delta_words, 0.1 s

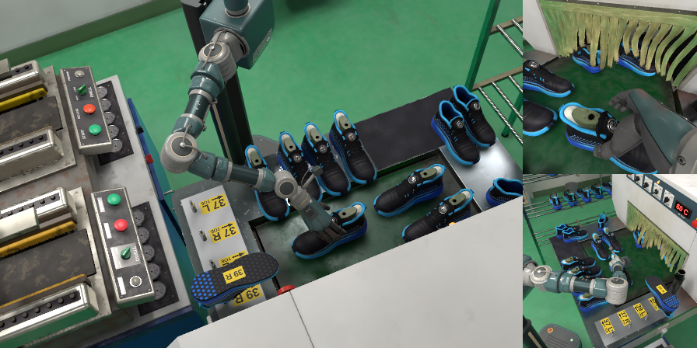R 47 1601 781, 46 86 22, 40 2 -92, 84, tips 15 -3 124, 21 97 126, 4 97 125, -12 97 122, -28 98 106. Base. Camera 1711, -10 85 51, 99 11 0

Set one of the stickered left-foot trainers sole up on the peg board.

R right 3 down 25 tipaway 0 open 1t500500500i500500500m500500500r500500500l500501500 B500500500
